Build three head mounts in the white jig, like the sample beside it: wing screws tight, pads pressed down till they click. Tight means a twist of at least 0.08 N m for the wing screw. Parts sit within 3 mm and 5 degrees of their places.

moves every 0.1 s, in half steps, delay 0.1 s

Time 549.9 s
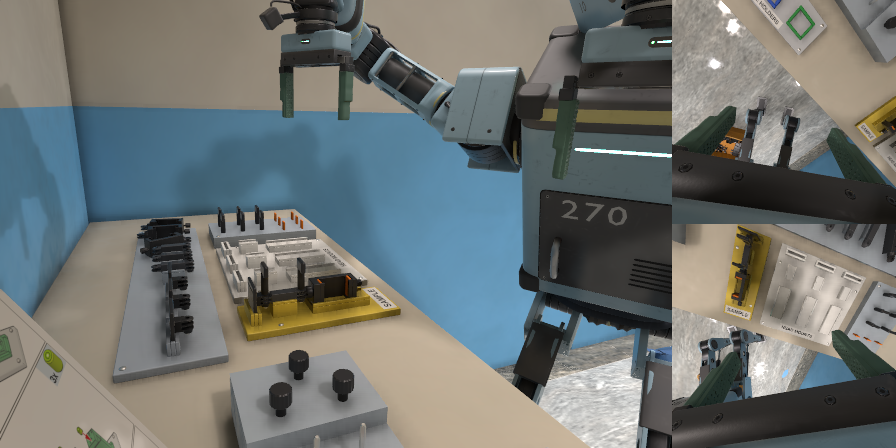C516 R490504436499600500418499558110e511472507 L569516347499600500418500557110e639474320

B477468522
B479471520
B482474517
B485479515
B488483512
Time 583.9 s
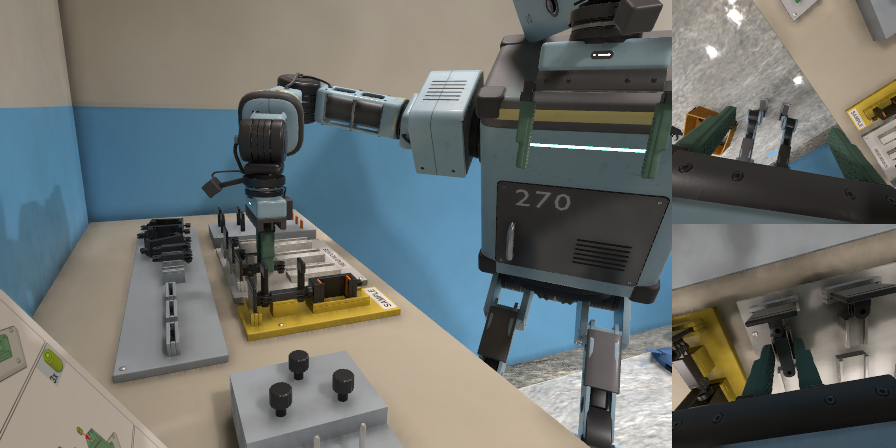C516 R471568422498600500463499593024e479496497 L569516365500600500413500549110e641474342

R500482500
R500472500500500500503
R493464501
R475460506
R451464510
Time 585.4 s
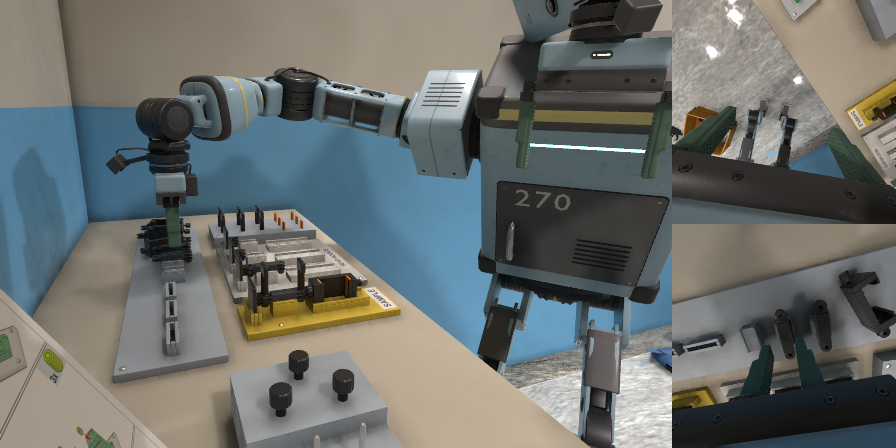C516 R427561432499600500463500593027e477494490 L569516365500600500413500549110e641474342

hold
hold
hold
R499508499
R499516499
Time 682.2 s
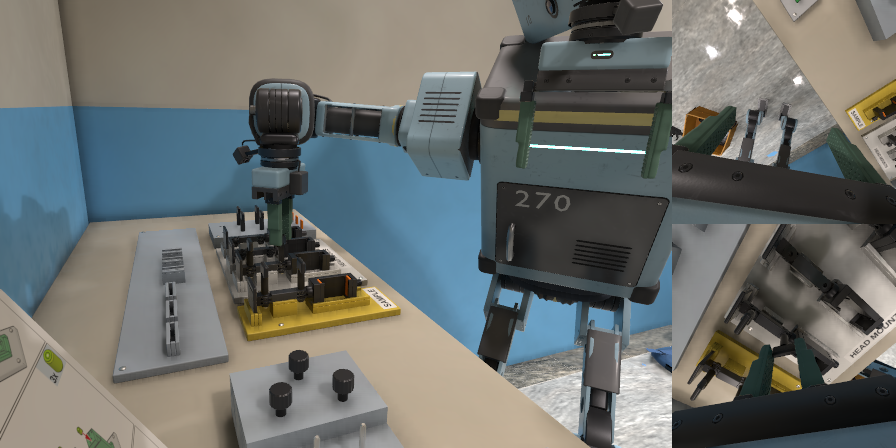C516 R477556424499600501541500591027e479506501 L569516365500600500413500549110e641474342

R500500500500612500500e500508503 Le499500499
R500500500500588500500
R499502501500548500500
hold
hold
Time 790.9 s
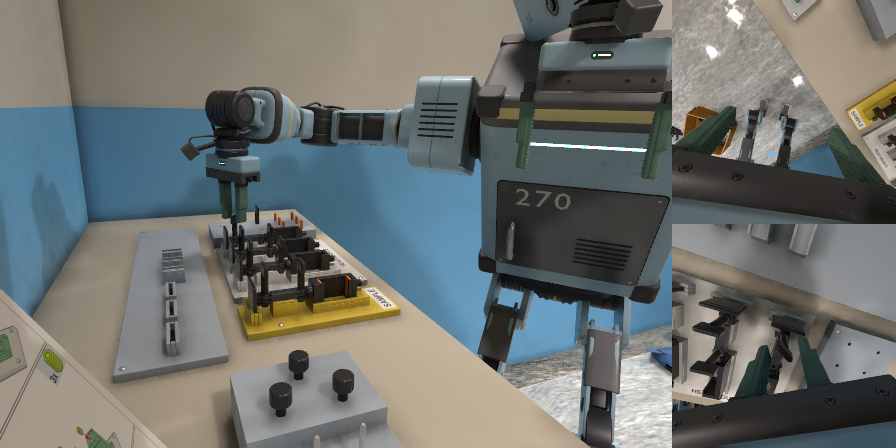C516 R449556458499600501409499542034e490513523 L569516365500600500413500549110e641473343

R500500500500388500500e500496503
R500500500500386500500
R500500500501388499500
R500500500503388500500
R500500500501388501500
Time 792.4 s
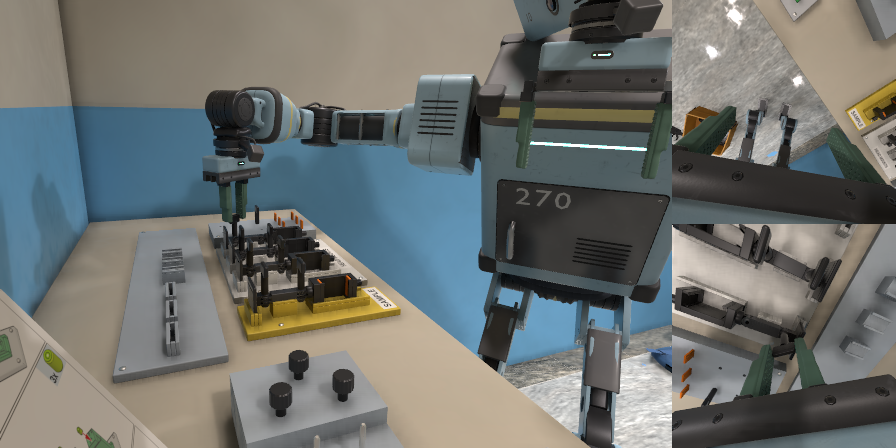C516 R449556458499600501437500422027e490513523 L569516365500600500413500549110e641473343

R500500500499612501500
R499500499499612501500
R497500500499612501500
R497500500499612501500e499496501
R500500500499612501500
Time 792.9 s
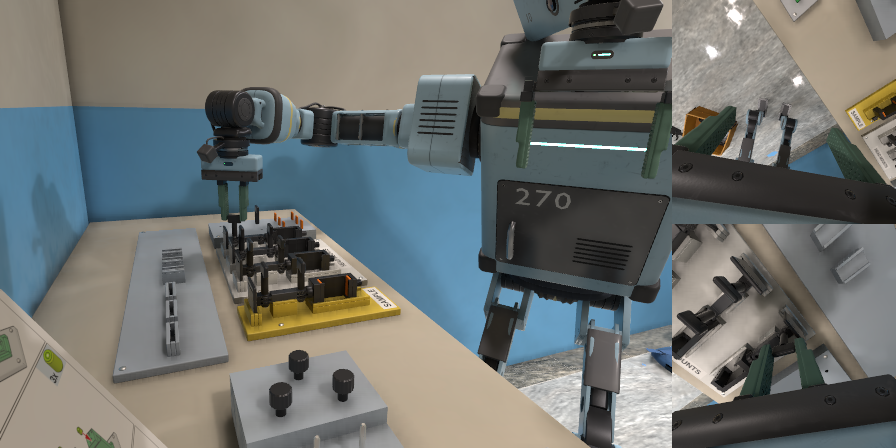C516 R449556458500600501401499517027e490513523 L569516365499600500413500549110e641473343

R500500500499614501500
R499500501499614501500
R499500501500612500500e497496500
R499500501500612500500
R500502500501612501500
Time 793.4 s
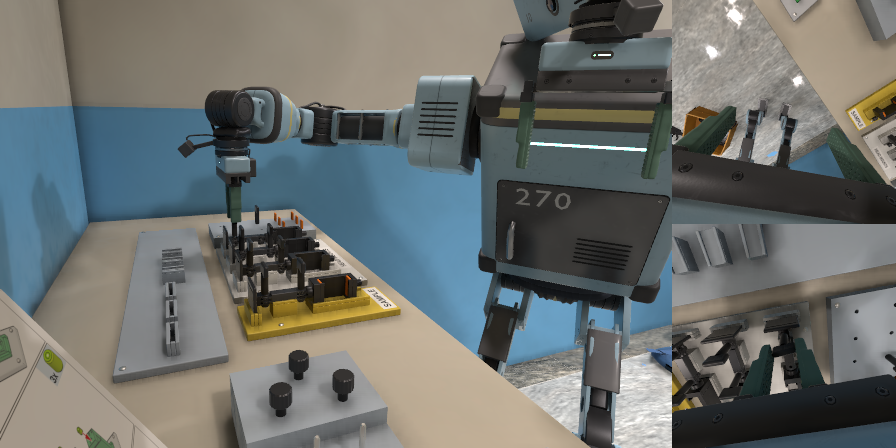C516 R449556458500600500468500595027e490512523 L569516365500600500413500549110e641473343

R500500500500612503500
R499500501499612501500e500498503
R499502501500614500500
R500502500500614500500
R500500500500612500500
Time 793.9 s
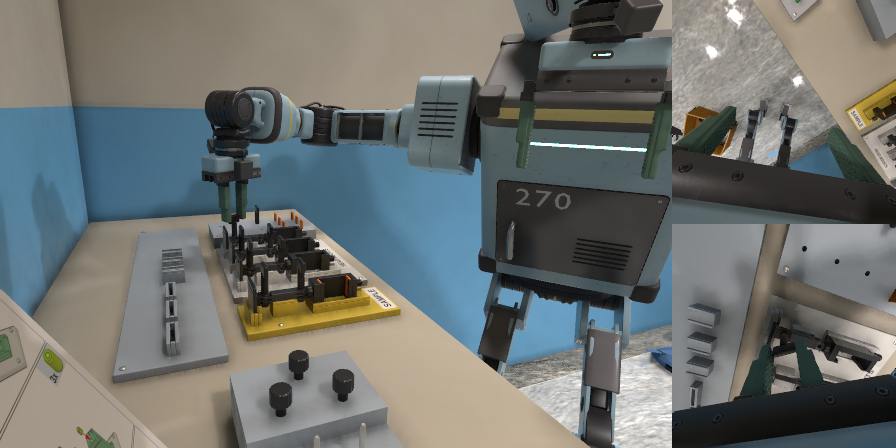C516 R449556458499600500568500573027e490512523 L569516365499600500413500549110e641473343

R500500500500612500500e499498501
R501500501500612500500
R501500501499604501500
R500500500500566500500
hold
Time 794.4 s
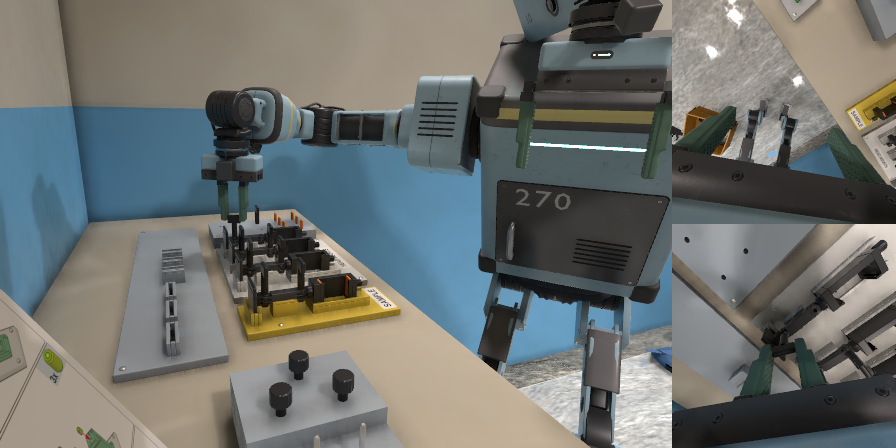C516 R449557458499600500598501480027e490513523 L569516365500600500413500549110e641473343

hold
R501500501500500500500
hold
R500500500
R500500500500500500510
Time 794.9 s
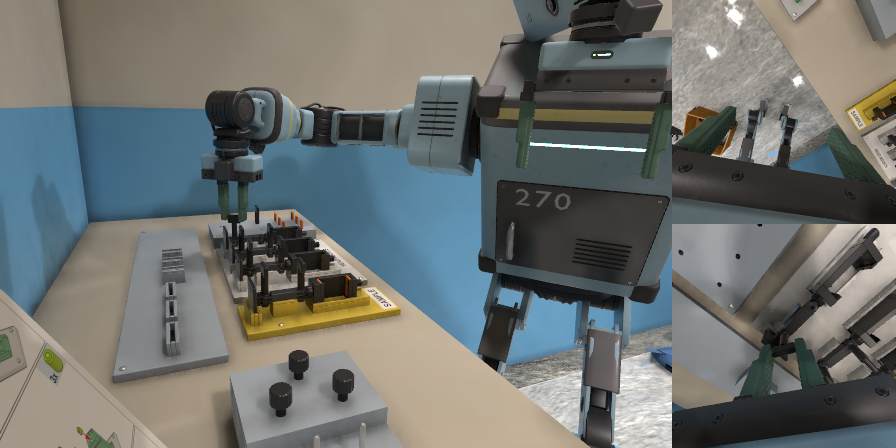C516 R449557458499600500598501478027e491513524 L569516365500600500413500549110e641473343

R500500500500500500507
hold
hold
R500500500500488500500
R500500500500448500500e497494500
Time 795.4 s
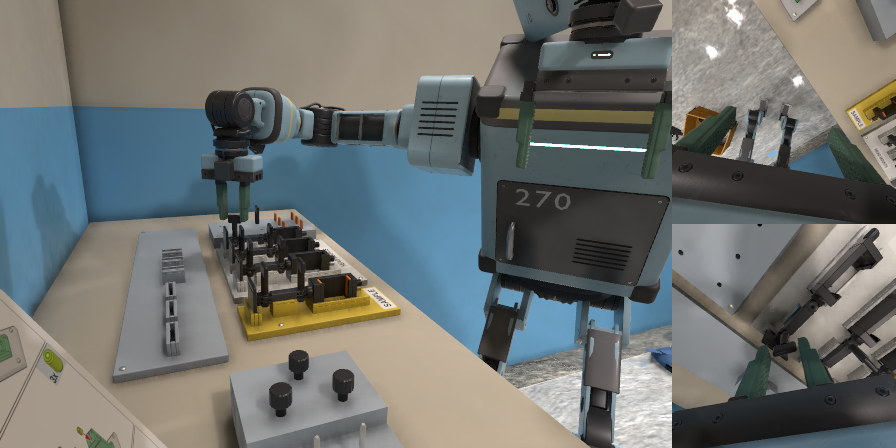C516 R449557458499600500598501479034e491513523 L569516365500600500413500549110e641473343

R500500500501408499500
R500500500501390499500
R500500500500388500500
R500500500500388500500
R500500500500388500500e499496501
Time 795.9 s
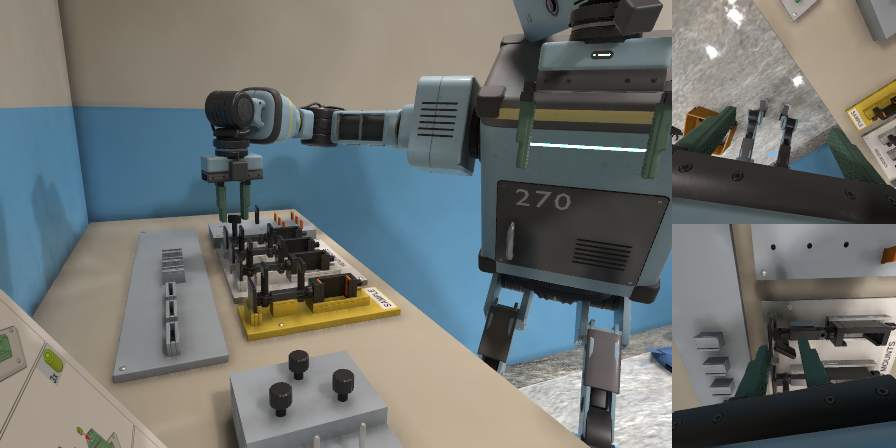C516 R449557458499600500570500572034e491513523 L569516365500600500413500549110e641473343

R500500500503388500500
R500500500503386500500
R500500500500386500500
R500500500500388500500e500498503
R500500500501388499500
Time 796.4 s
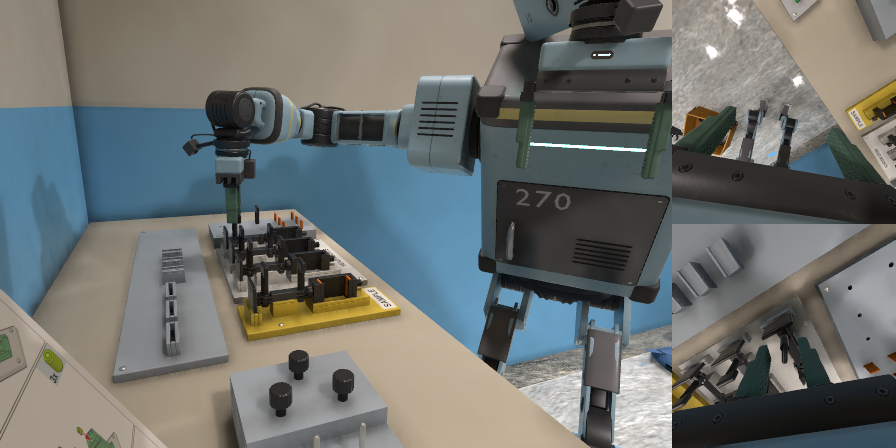C516 R449557458499600500480500598034e491513524 L569516365500600500413500549110e641473343

R500500500501388499500
R500500500501388499500
R500500500501388499500e499496501
R500500500500388500500
R500500500500388500500
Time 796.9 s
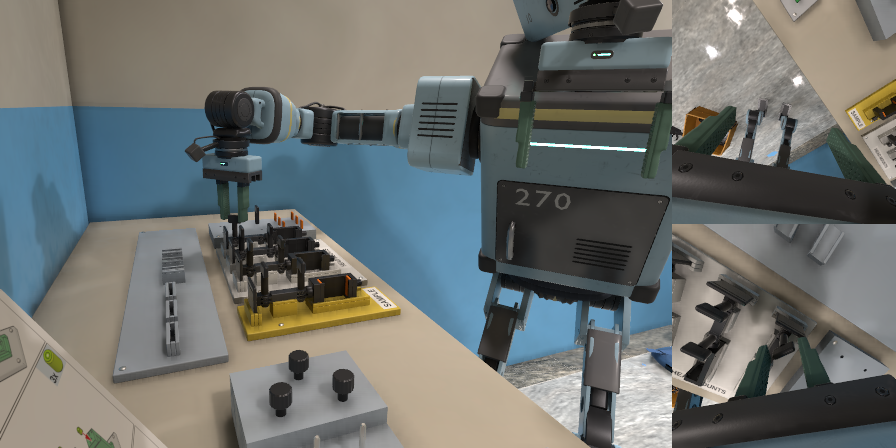C516 R449557458500600500405500530034e490512523 L569516365499600500413500549110e641473343

R500500500501388501500
R499500499501388501500e499498501
R500500500501388499500
R500500500501388499489
R500500500500386500500
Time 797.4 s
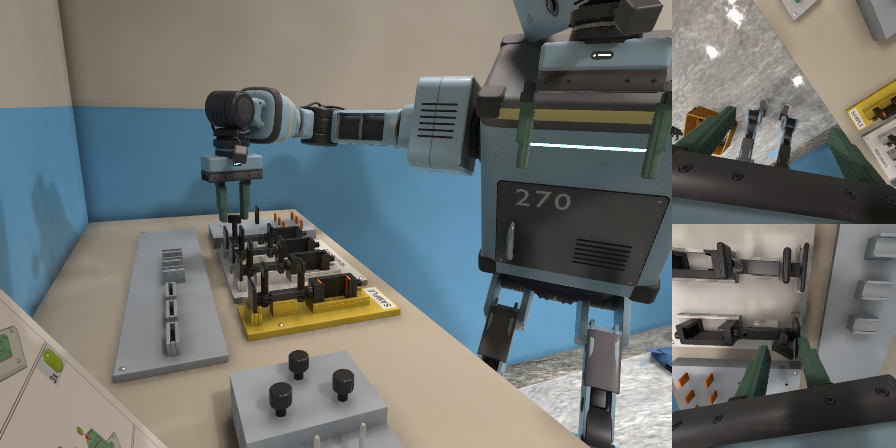C516 R449557458499600500435500424027e490513523 L569516365500600500413500549110e641473343

R500500500500398500473e500496503
R500500500501440501500
R500500500501480501500
hold
R500500500500512500500
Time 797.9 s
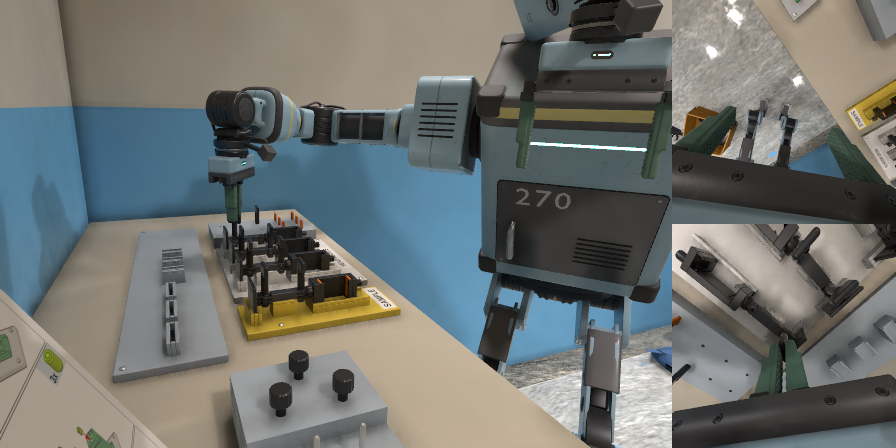C516 R449557458499600501479500402006e491512524 L569516365500600500413500549110e641473343

R500500500500552500500
R500500500499592499500
R500500500497610500500
R500500500499612501500e499496501
R500500500500612500500
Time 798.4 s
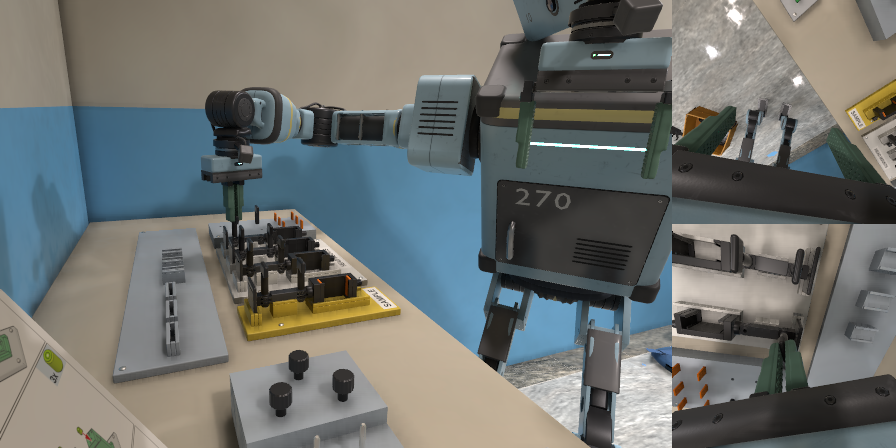C516 R449557458499600500415499447006e491512524 L569516365500600500413500549110e641473343

R500502500500614500500
R500502500499614501500
R500502500499612501500
R500502500499612501500e499496501
R499502499500612500500
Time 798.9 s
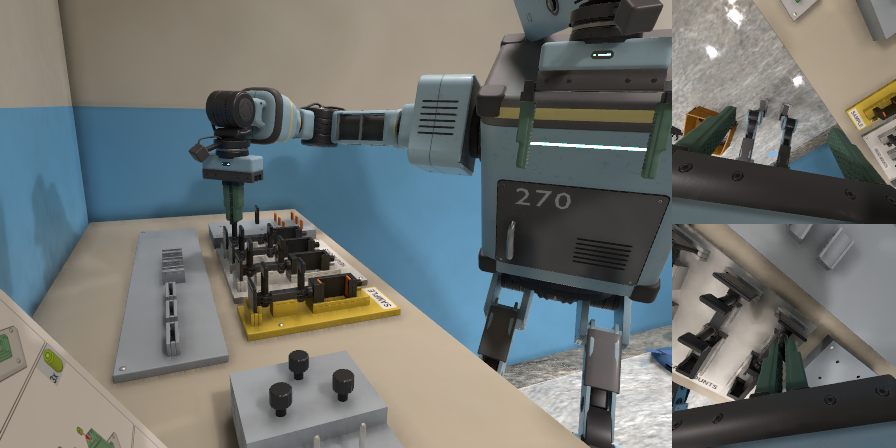C516 R449557458499600500413499550006e491512524 L569516365500600500413500549110e641473343

R499502499500612500500
R499502501499612501500
R499502501499612501500e500498503
R500502500499612501500
R500502500499614501500
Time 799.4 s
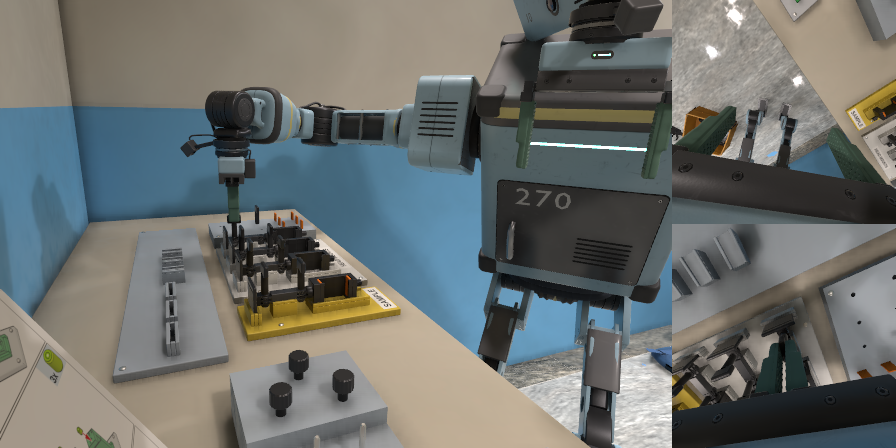C516 R449557458499600500491500600006e490512523 L569516365499600500413500549110e641473343

R500502500499614501500
R497502500500612500500e497496500
R499502501500612500500
R500502500500612500500
R500502500499612501500
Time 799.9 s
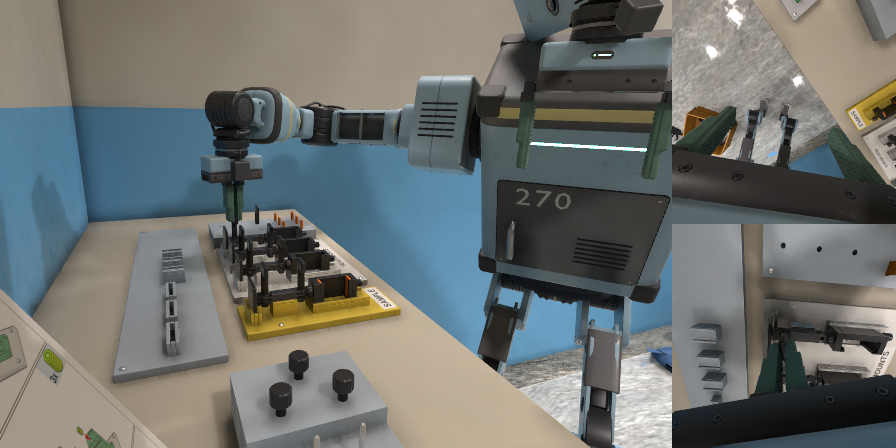C516 R449557458499600500583500555006e490512523 L569516365499600500413500549110e641473343

R499502501500612500500e499498501
R499502501500602500500
R500502500501560501500
R500502500501520501500
hold
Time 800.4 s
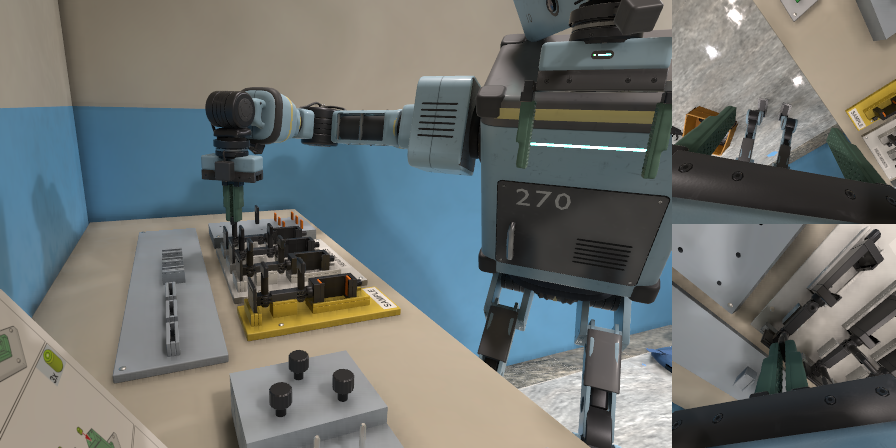C516 R449557458499600500598501479006e491513524 L569516365499600500413500549110e641473343

hold
R499502501500500500512
hold
hold
hold
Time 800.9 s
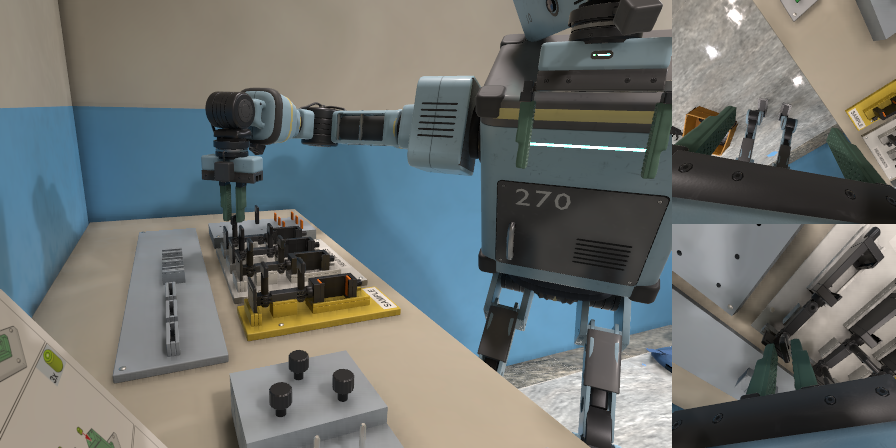C516 R449557458499600500598501478018e491513524 L569516365500600500413500549110e641473343

R501498499500488500516
R501498499501446499500
R500500500501406499500
R500500500500390500500e499496501
R500500500501388501500
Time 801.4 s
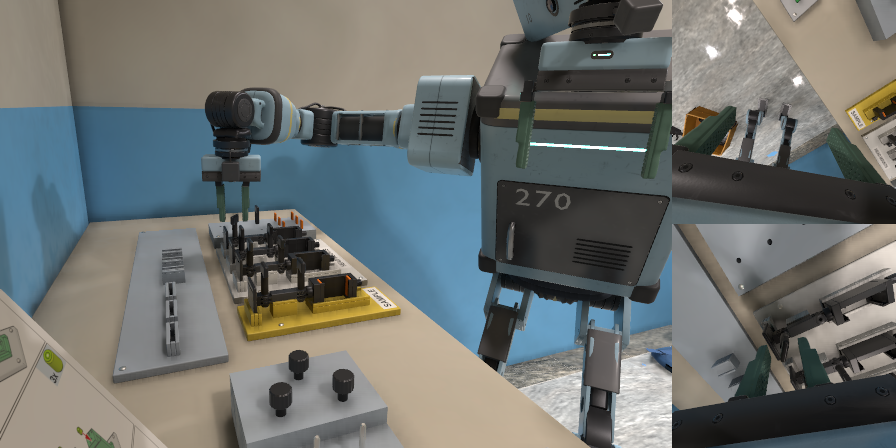C516 R449557458499600500593501537034e491512524 L569516365500600500413500549110e641473343

R500500500503388500500
R500500500501388499500
R500500500501388499500
R500500500501388499500e499496501
R500500500501388499500
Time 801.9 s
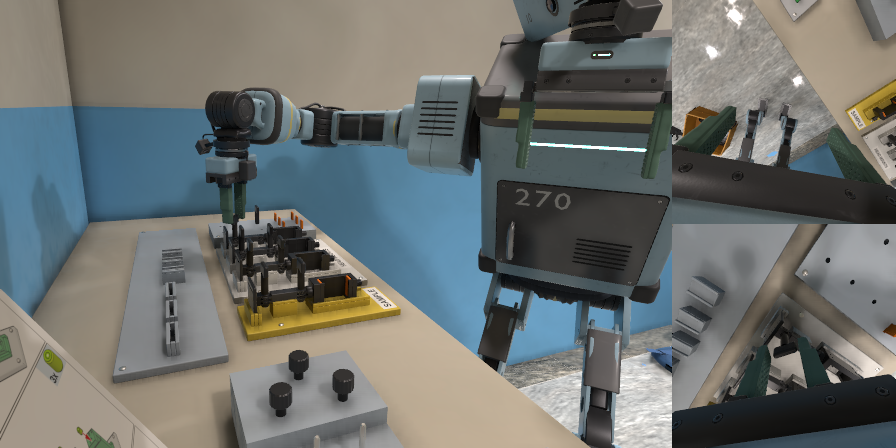C516 R449557458499600501523500597034e490513523 L569516365500600500413500549110e641473343

R500500500500388500500
R500500500500388500500
R500500500501388499500e499496501
R500500500501388499500
R500500500501388499500
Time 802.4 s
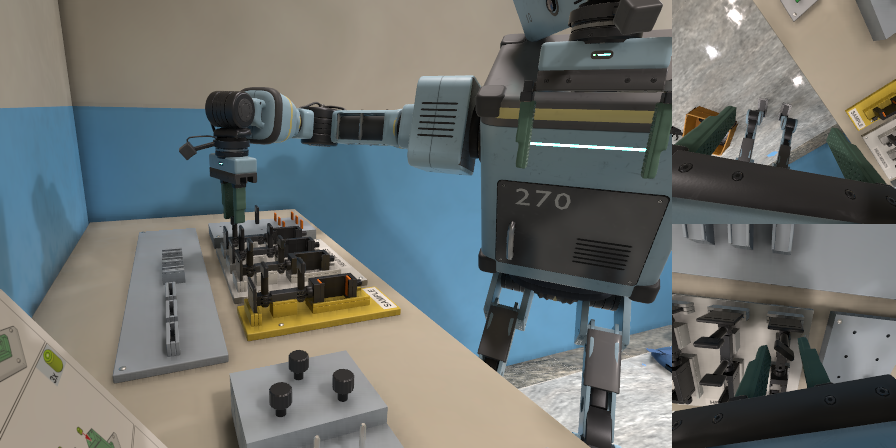C516 R449557458500600500419499559034e490512523 L569516365499600500413500549110e641473343

R499500501501388501500
R500500500501388501500e499498501
R500500500501388499500
R500500500501386499500
R500500500500386500500
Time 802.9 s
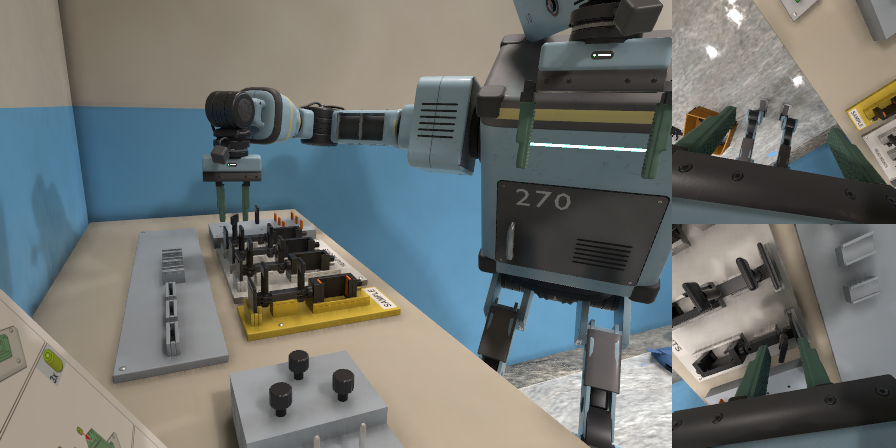C516 R449557458499600501406500467034e490512523 L569516365500600500413500549110e641473343

R500498500500388500500e500496503
R500498500501388499500
R500500500501398499466
R500502500500440500500
R500500500
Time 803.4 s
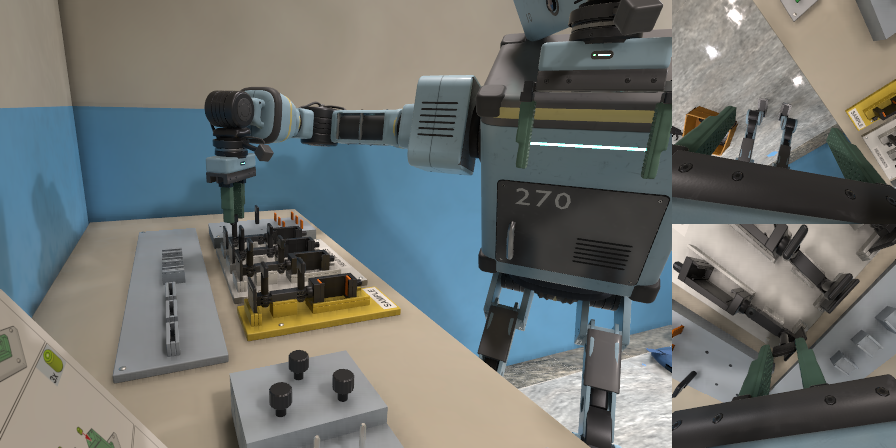C516 R449557458500600500476500403028e490512523 L569516365500600500413500549110e641473343

R500500500500498500500
R500500500500510500500
R500500500500552500500
R500500500499594501500e499496501
R500500500499610501500
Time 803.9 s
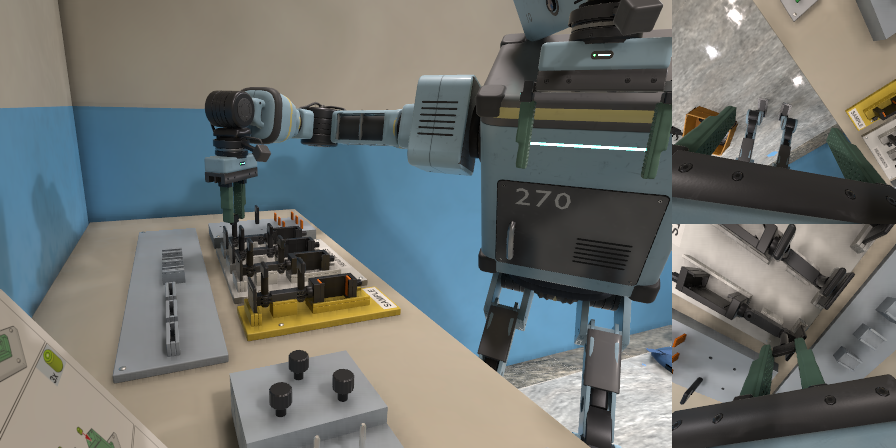C516 R449557458500600500453500412027e490513523 L569516365500600500413500549110e641473343

R500500500499612501500
R499500499500612500500
R499500499500612500500
R500500500499612501500e499496501
R500502500499612501500
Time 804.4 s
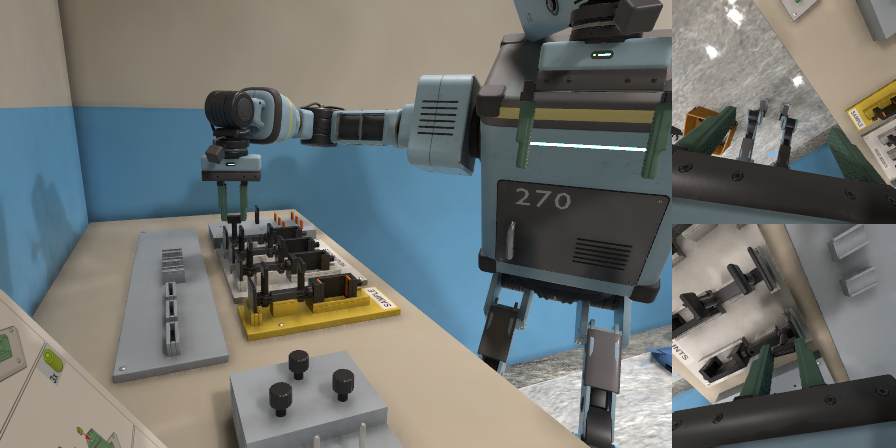C516 R449557458499600501400500498027e490513523 L569516365500600500413500549110e641473343

R499502501499612501500
R499502501499614501500
R499502501500614500500e499498501
R500502500500612500500
R500502500500612500500
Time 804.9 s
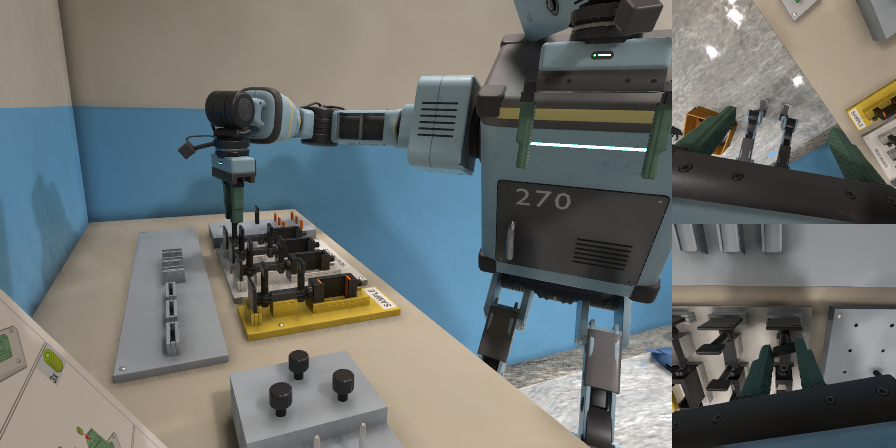C516 R449557458499600500460500592027e491512524 L569516365500600500413500549110e641473343

R500502500500612500500
R499502501500612500500e499496501
R499502501500612500500
R500502500500612500500
R500502500501612501500
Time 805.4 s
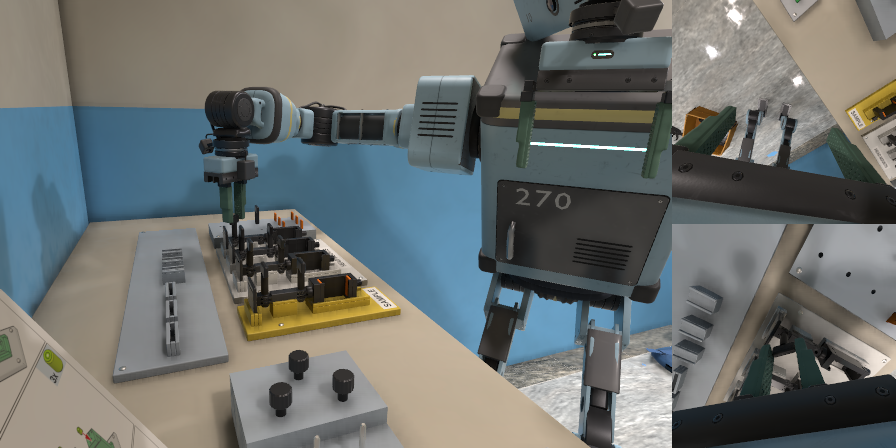C516 R449557458500600500561500579027e490513523 L569516365499600500413500549110e641473343

R500502500501614501500e499498501
R500502500499612501500
R500502500499612501500
R500502500500602500500
R500502500500560500500
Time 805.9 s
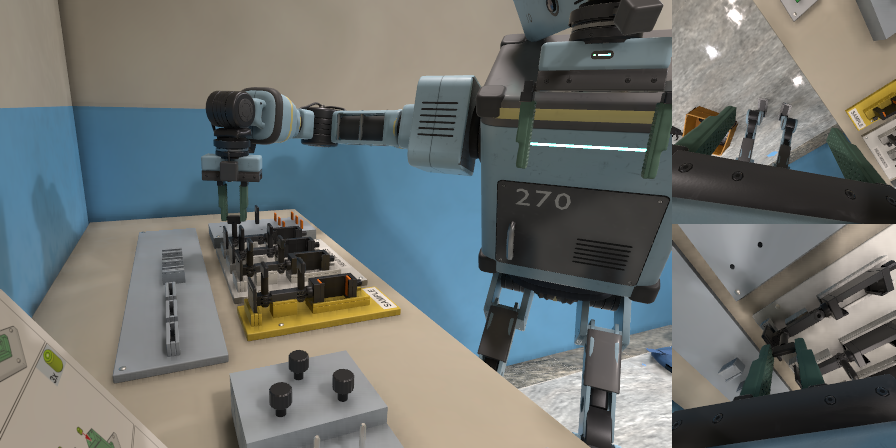C516 R449557458499600501599501487027e490513523 L569516365499600500413500549110e641473343

R500502500500520500500
hold
hold
R500502500500500500510
R500502500500500500507
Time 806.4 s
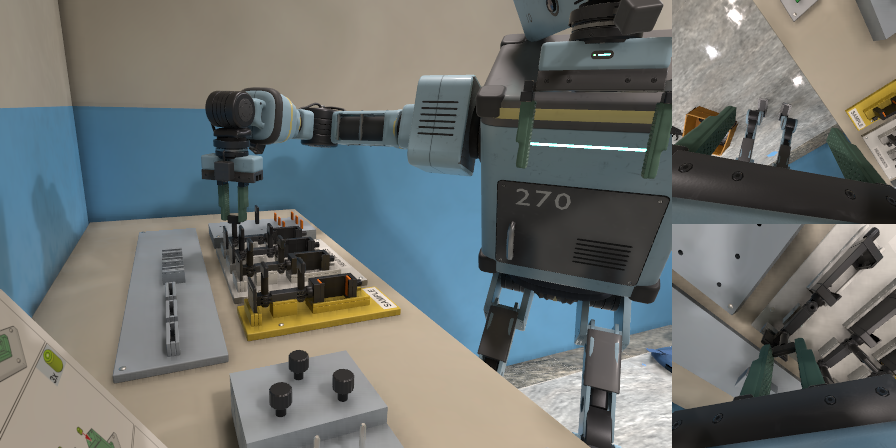C516 R449557458499600500598501478027e490513523 L569516365499600500413500549110e641473343

hold
R500500500500498500500
R500498500500488500500
R500498500500448500500e499494501
R500500500501406499500
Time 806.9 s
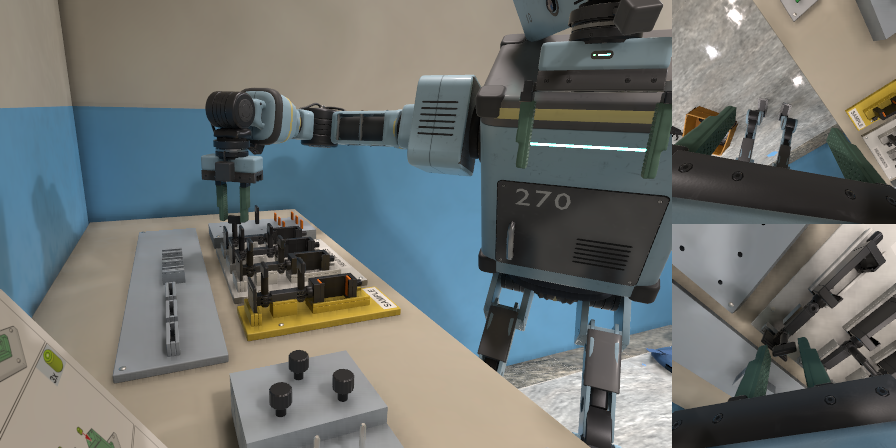C516 R449557458499600500599501487034e490513523 L569516365500600500413500549110e641473343

R500502500501390499500
R500500500500388500500
R500500500500388500500e500498503
R500500500501388499500
R500500500501388499500
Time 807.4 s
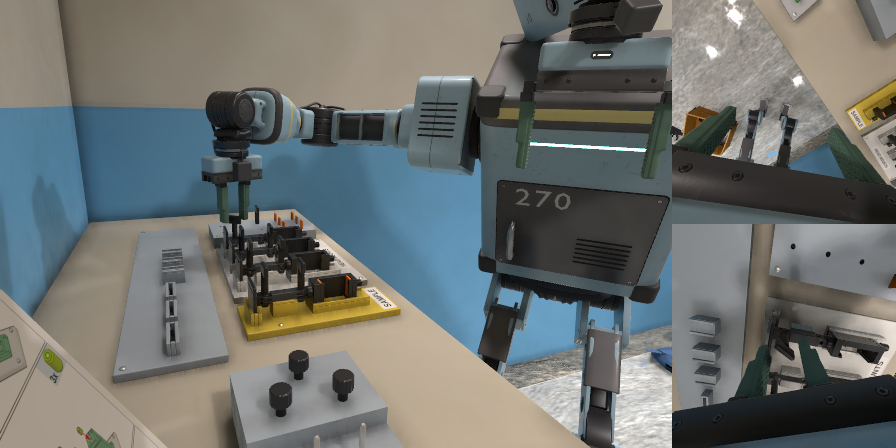C516 R449557458499600500562500579034e491513524 L569516365500600500413500549110e641473343

R500500500500388500500
R500500500501388501500e499496501
R500500500503388500500
R500500500501388499500
R500500500501388499500
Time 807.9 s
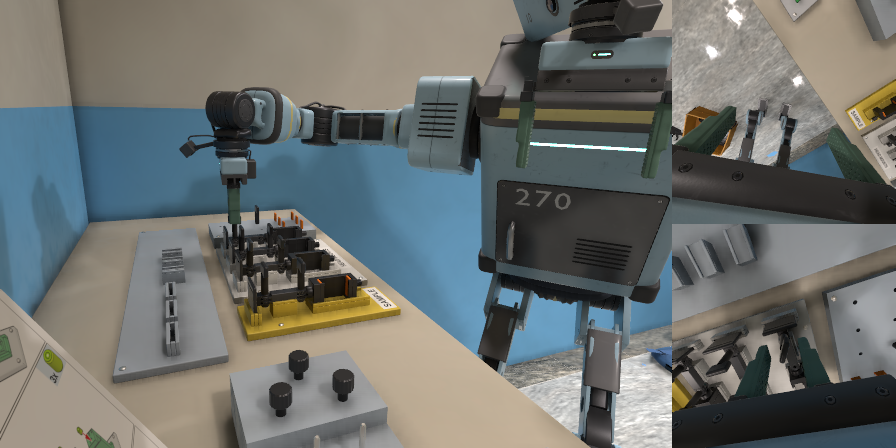C516 R449557458499600500451499587034e490513523 L569516365499600500413500549110e641473343

R500500500501388499500e499498501
R500500500500386500500
R500500500500388500500
R500500500501388501500
R500500500503388500500e499496501
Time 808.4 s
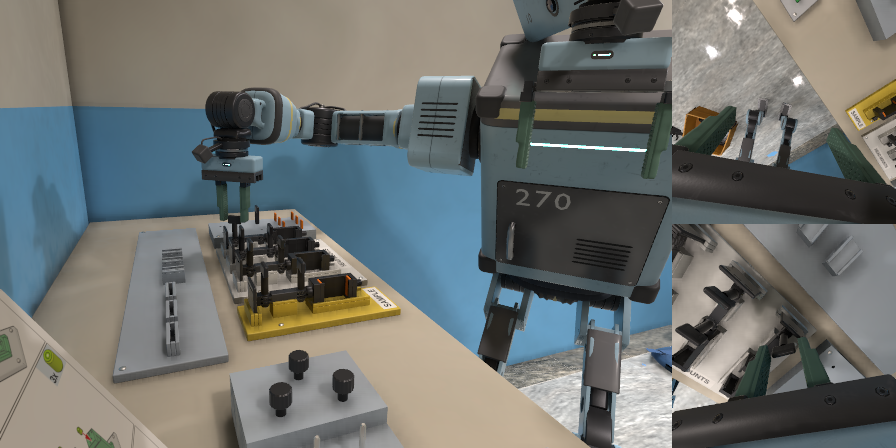C516 R449557458499600500400499509034e491513524 L569516365500600500413500549110e641473343

R500500500501388499500
R500500500501388499500
R500500500500388500489
R500500500500386500500e500498503
R500500500501398499470
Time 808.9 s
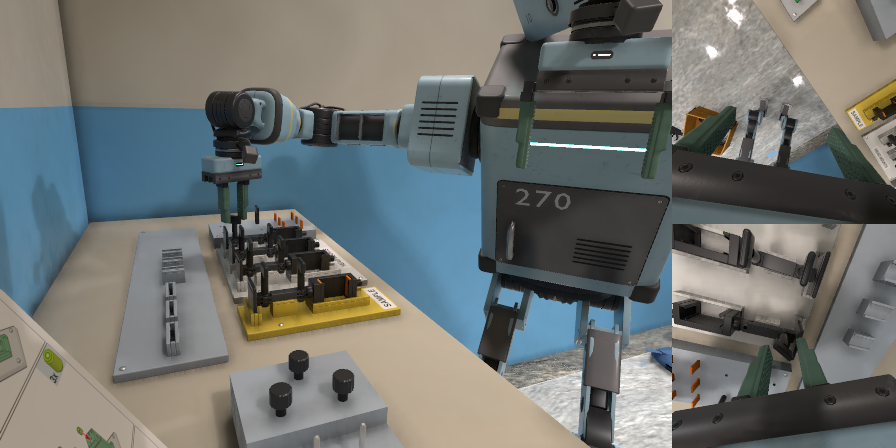C516 R449557458499600500454500411023e491512524 L569516365500600500413500549110e641473343

R500500500500440500500
R500500500500480500500
hold
R500500500500512500500
R500500500500552500500
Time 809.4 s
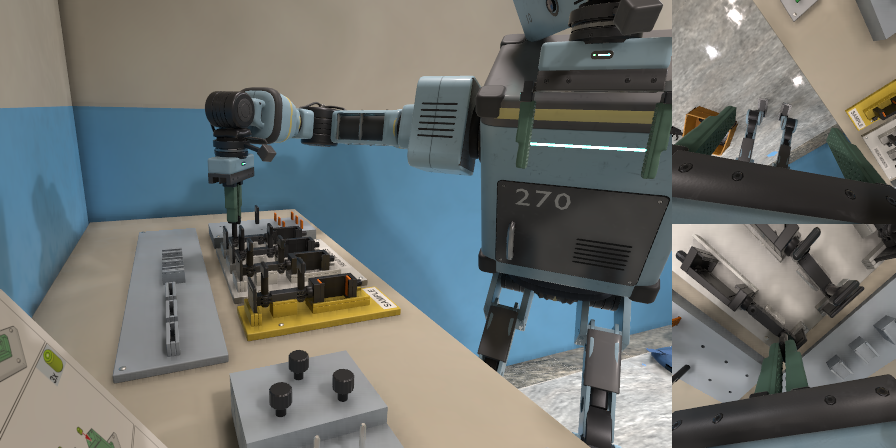C516 R449557458499600500478500402006e490512523 L569516365500600500413500549110e641473343

R500500500500590500500
R500500500499604501500e499496501
R500500500499608501500
R500500500500610500500
R500500500500608500500
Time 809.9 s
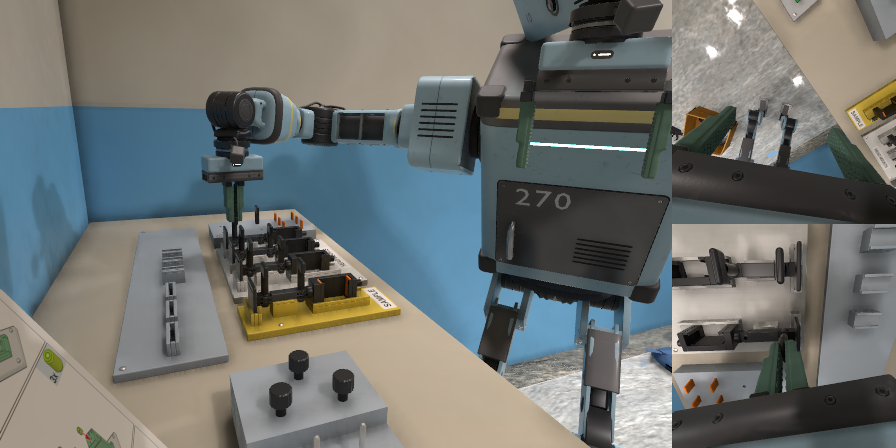C516 R449557458499600500407499464006e491513524 L569516365499600500413500549110e641473343

R500500500500608500500e499498501
R499502501499608501500
R500502500499608501500
R500502500500608500500
R500502500500608500500e497496500
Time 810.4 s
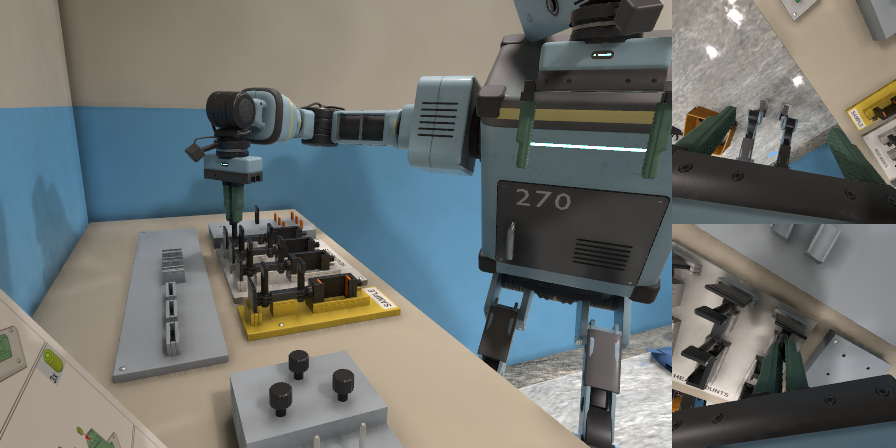C516 R449557458499600500415499553006e491513524 L569516365499600500413500549110e641473343

R499502501500610500500
R499502501500610500500
R500502500500608500500
R500502500499608501500e500498503
R500502500499608501500
